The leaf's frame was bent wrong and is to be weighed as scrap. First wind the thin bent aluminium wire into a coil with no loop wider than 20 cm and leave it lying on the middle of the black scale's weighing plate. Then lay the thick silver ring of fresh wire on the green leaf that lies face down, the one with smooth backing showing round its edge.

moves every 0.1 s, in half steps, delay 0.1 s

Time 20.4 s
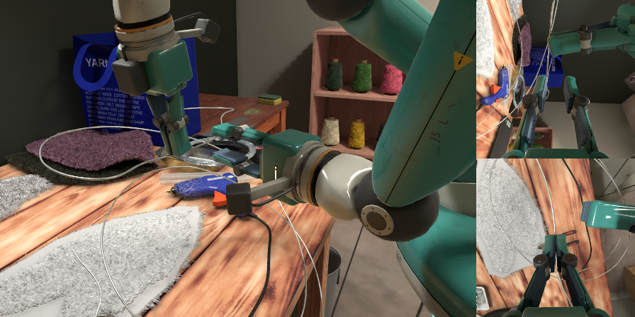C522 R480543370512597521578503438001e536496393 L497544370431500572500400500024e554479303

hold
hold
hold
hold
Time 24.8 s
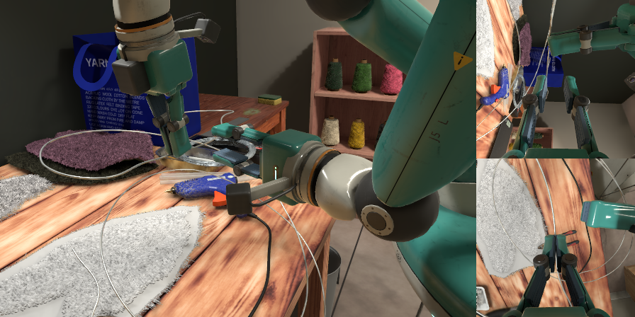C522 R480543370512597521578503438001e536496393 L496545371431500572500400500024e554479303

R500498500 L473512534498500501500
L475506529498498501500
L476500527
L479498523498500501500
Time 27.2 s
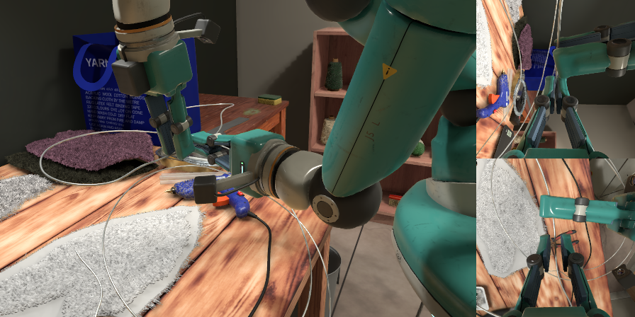C522 R480544370512597521578503438014e536496393 L487547380431501572501400502001e548483311

R499478503500500500530
R495458504
R498444505
R503444514498498501500
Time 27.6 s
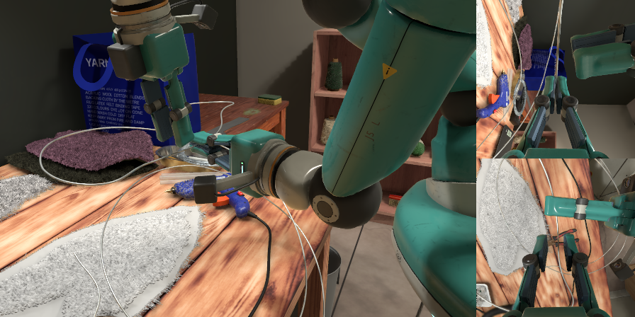C522 R480539370512597521578503438022e535498391 L487547380431501572501400502001e548483311

R509464533496494500500
R514486552494492500500
R520500561492490501500
R521504565491490499500
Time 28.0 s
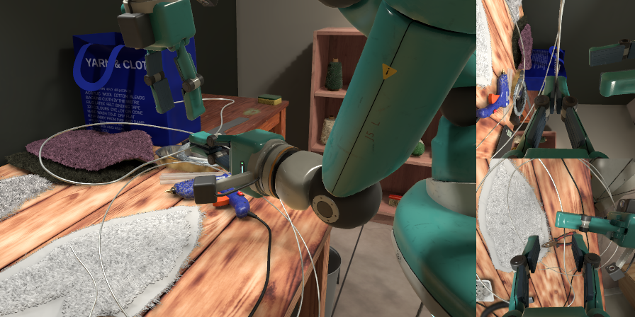C522 R481532377511598518581502441044e537492397 L487547380431501572501400502001e548483311

R522504567491488499500
R522502567492488501500
R522502567492488501500
R522502567492488501500
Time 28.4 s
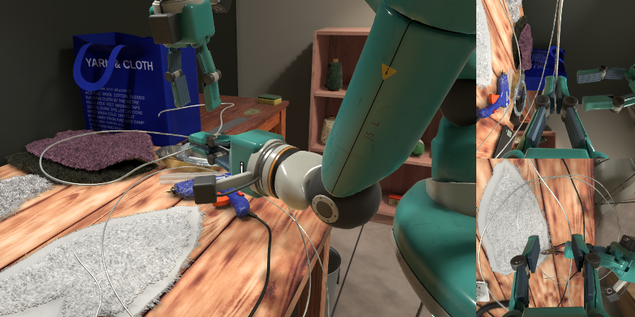C522 R485534392510599513585498448044e545479413 L487547380431501572501400502001e548483311

R520502567492488501500
R520502567492488501500
R519504565492490501500
R519504565492490501500
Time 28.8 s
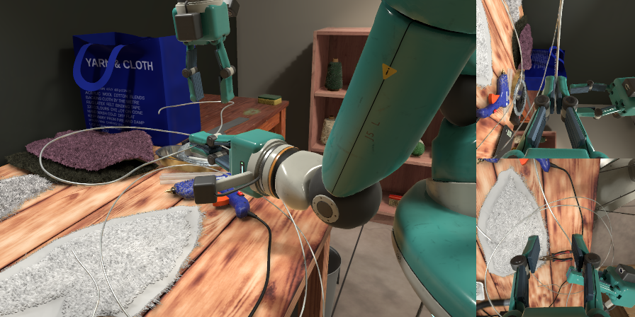C522 R490535408508600506590496458044e553474426 L487547380431501572501400502001e548483311

R520502567494488500500
R522502567494488500500
R521504565492488501500
R521508565493488503500
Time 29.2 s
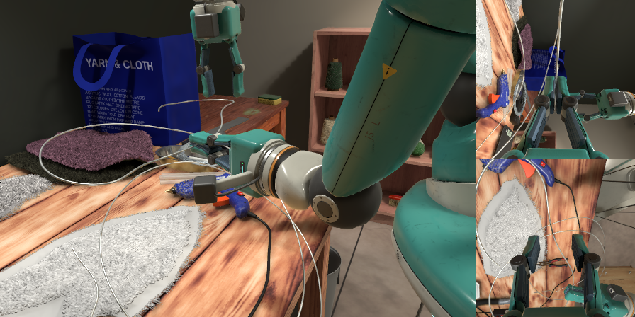C522 R494536423507600501594494466044e560471435 L488547380431501572501400502001e548483311

R517524555494490502500
R515544539496494501500
R511548522498496501500
R505538507
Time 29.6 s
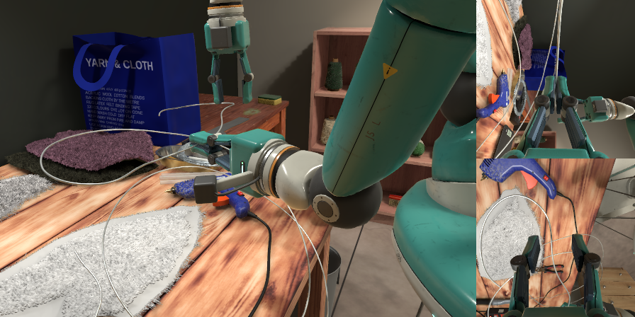C522 R498544434506600497596494472044e565470442 L488547380431501572501400502001e548483311

R502522499
R502506499
hold
hold
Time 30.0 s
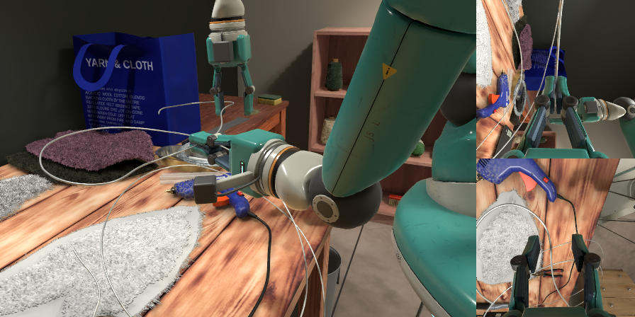C522 R498548434506600497596494473044e564471443 L487547380431501572501400502001e548483311

hold
hold
hold
hold
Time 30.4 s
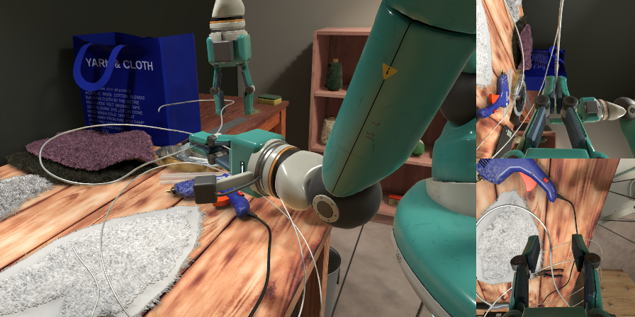C522 R498548434506600497596494473044e564471443 L487547380431501572501400502001e548483311

R494484500500496500460
R486474503498494501460
R490482502497496499460
R498494501499498498460
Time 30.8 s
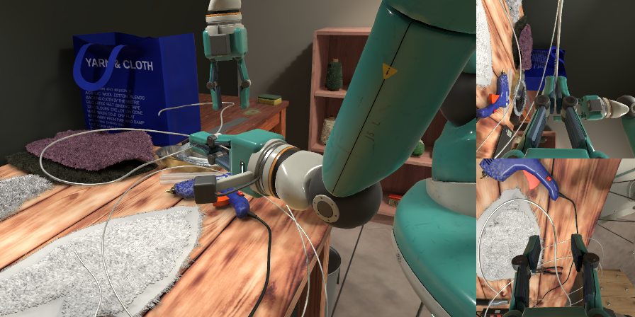C522 R496545435505600496597494475038e564471442 L487547380431501572501400502001e548483311

R502498499500498500468
hold
hold
hold
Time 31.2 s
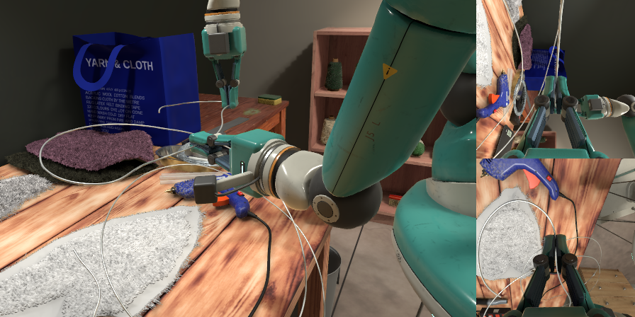C522 R496545434506600496597493476001e563471442 L488547380431501572501400502001e548483311

hold
hold
hold
hold
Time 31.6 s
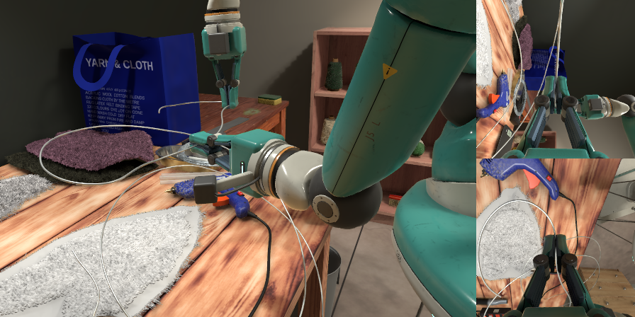C522 R496545434506600496597493476001e563471442 L488547380431501572501400502001e548483311

hold
hold
hold
hold
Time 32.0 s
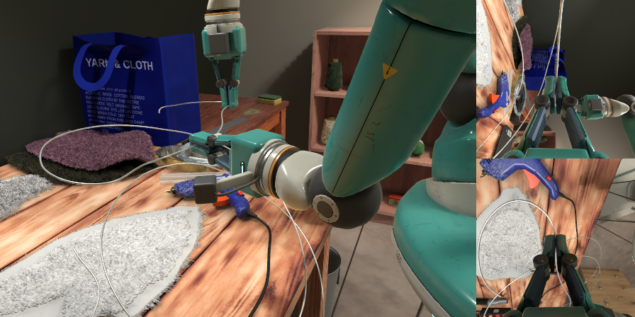C522 R496545434506600496597493476001e563471442 L488547380431501572501400502001e548483311

hold
hold
hold
R502496499500500500511
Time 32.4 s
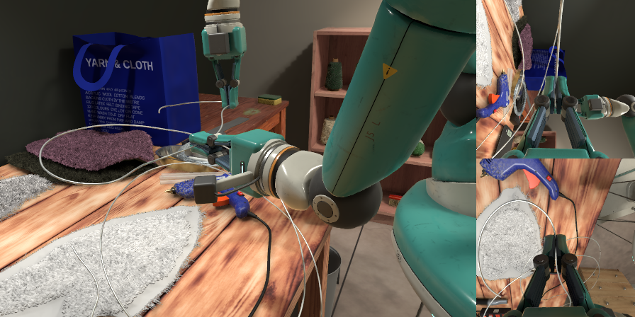C522 R496545434506600496597493476001e563471442 L488547380431501572501400502001e548483311

hold
hold
hold
R501498502
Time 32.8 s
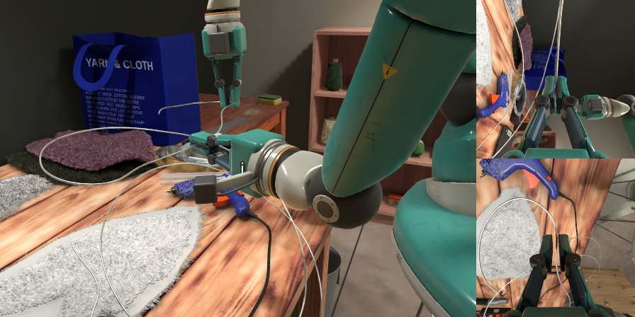C522 R496545434506600496597493476012e563471442 L488547380431501572501400502001e548483311

hold
hold
hold
R502506499
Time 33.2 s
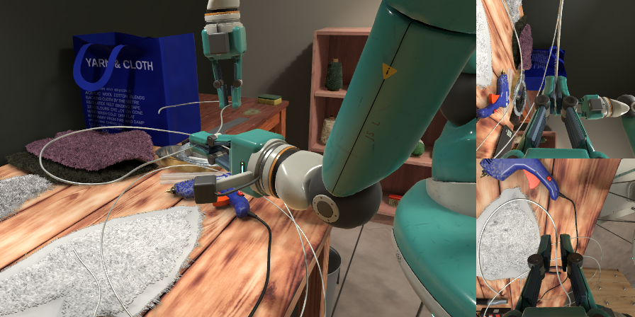C522 R496545435506600496597493476012e563471442 L487547380431501572501400502001e548483311

R502512499502500499500
R502510499
hold
hold
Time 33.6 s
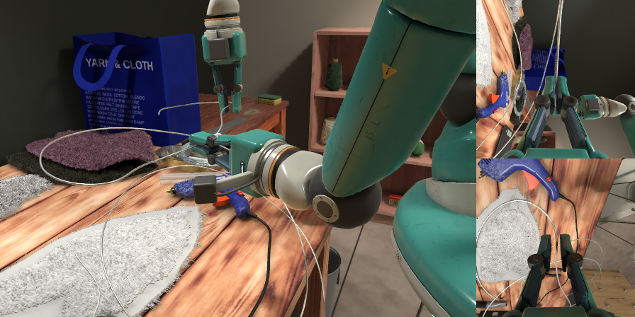C522 R496547434506600497597493476012e562472442 L487547380431501572501400502001e548483311

hold
R501496502501500502488
hold
hold
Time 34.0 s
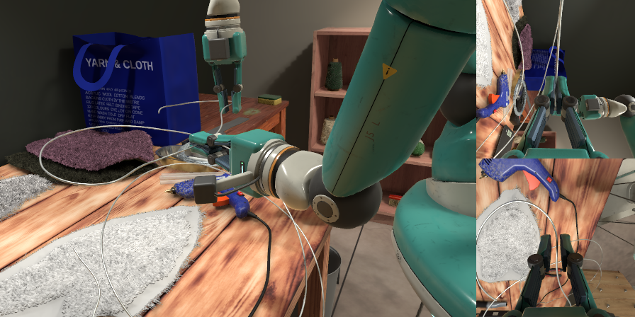C522 R496547435506600497597494476012e563472442 L487547380431501572501400502001e548483311

R502498499
hold
hold
hold
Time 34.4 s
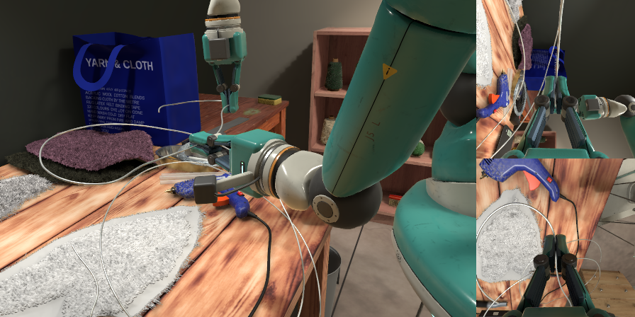C522 R496547435506600497597494476001e563471442 L488547380431501572501400502001e548483311

hold
hold
R487496501500480500500
R471496503500456500500
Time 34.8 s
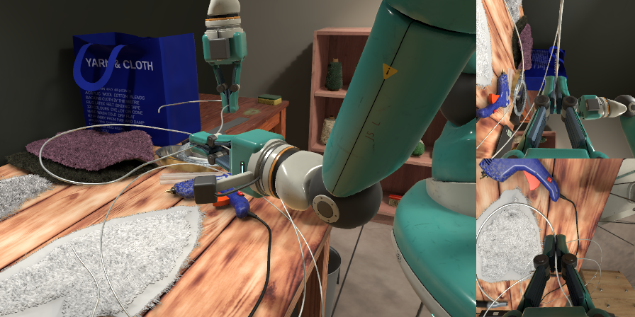C522 R496547435506600497597494476001e563471442 L488547380431501572501400502001e548483311

R456498502500430500500
R446498500501410502500
R442496495502402506500
R443496492502398506500
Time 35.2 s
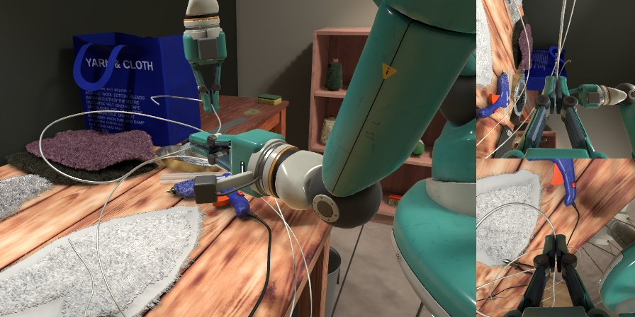C522 R485547434505600500594495533001e554476440 L488547380431501572501400502001e548483311

R447498486500398506500
R447498480499398509500
R450496470504398505500
R455494462510398503500
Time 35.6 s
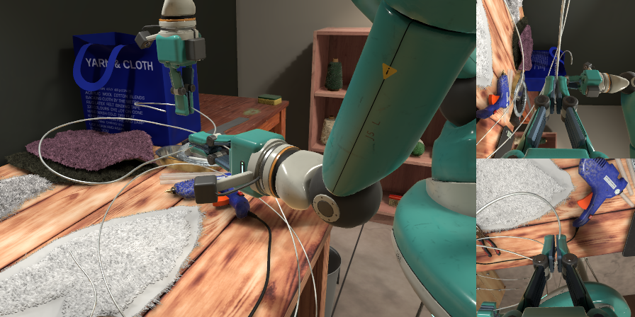C522 R473547431500600502546498589003e546482436 L487547380430501571501400502001e548483311

R459496456512398502500
R464496452512398504500
R471496449510398505500
R478494444509398505500
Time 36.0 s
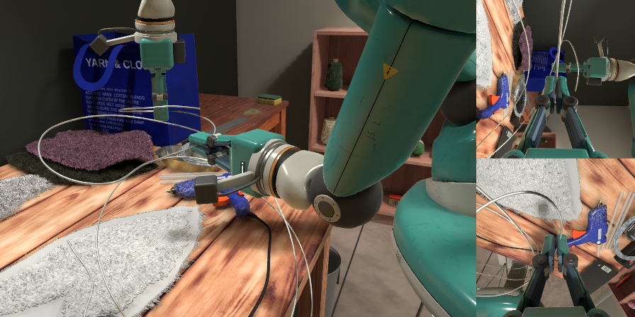C522 R464546421494599509472490596003e539487428 L487547380430501571501400502001e548483311

R486496443506398504500
R494496442503398503500
R502496444501398502500 L503498501
R509496447500402500500
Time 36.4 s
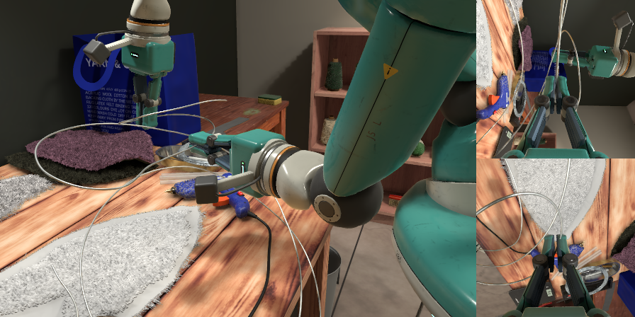C522 R461546408486599505415485550003e539486423 L487547380430501571501400502001e548483311

R511496457499420498500
R511498472499442496500
R508498486499468498500
R504498494500488500500
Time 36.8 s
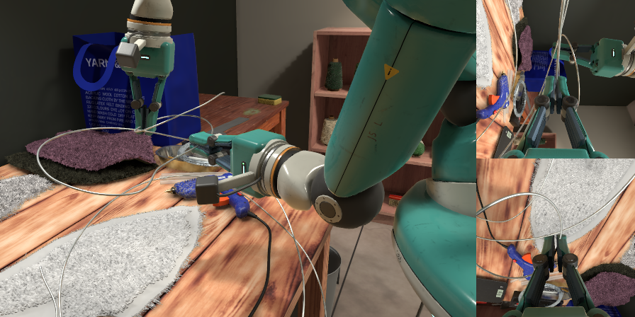C522 R463546400486599498401486501003e540484421 L488547380430501571501400502001e548483311

hold
R502496499
hold
hold
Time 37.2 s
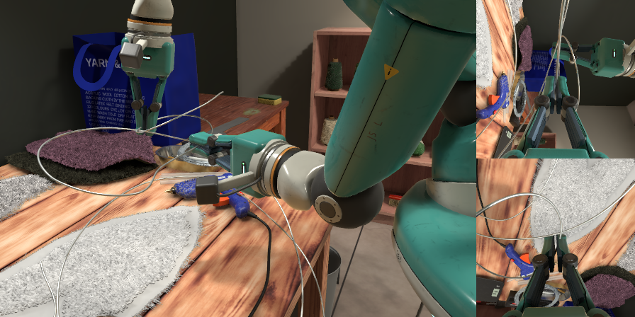C522 R463546400486599498401486499003e541484421 L488547380430501571501400502001e548483311

hold
hold
R501496508500516500500
R503496518499538503500
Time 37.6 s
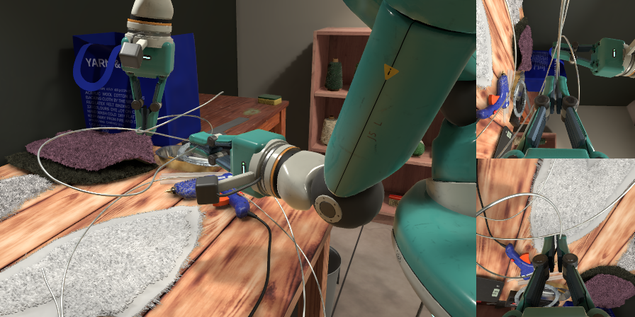C522 R463546400486599498401486499003e541484421 L488547380430501571501400502001e548483311

R504496526499554503500
R506498532501564502500
R508498531500568500500
R509498533499570498500
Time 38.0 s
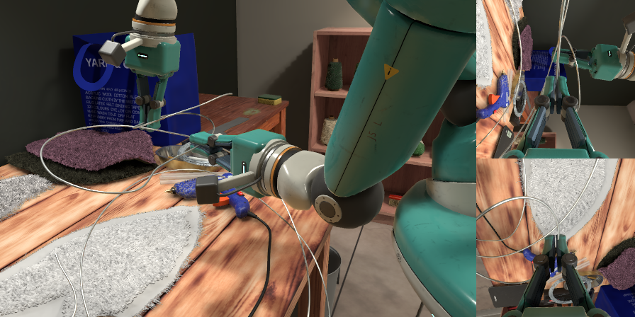C522 R464546405485599503408485537001e542483423 L488547380430501571501400502001e548483311

R511498532499570498500
R512498532497566499500
R513498527497558499500
R511498522497548497500
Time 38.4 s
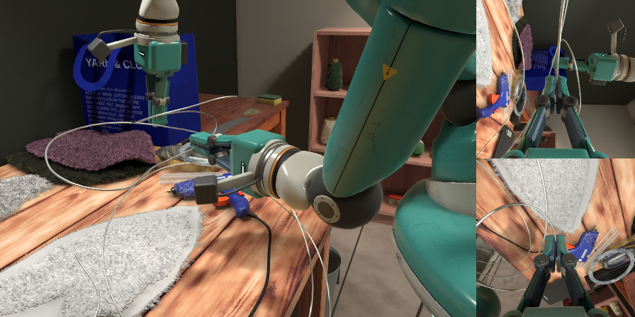C522 R466546413490599509444486582000e542483424 L488547380431501572501400502001e548483311

R507498512497528499500
hold
hold
hold
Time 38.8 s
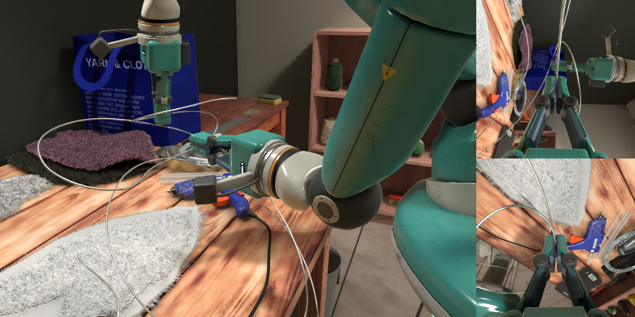C522 R467546415492599510460488591001e542484426 L488547380431501572501400502001e548483311

hold
hold
hold
hold
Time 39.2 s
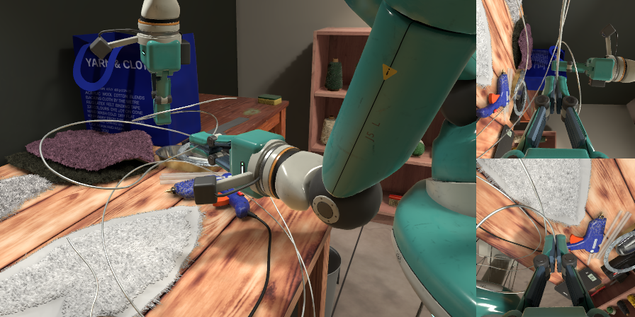C522 R467546415492599510459488590001e542484426 L488547380431501572501400502001e548483311

hold
hold
hold
hold
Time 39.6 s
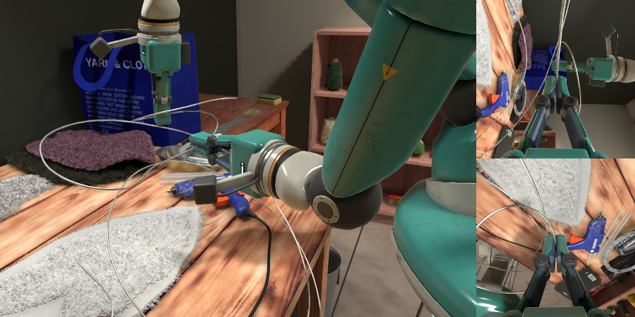C522 R467546415492599510459488590001e542484426 L488547380431501572501400502001e548483311

hold
R502496499500500500539
hold
hold
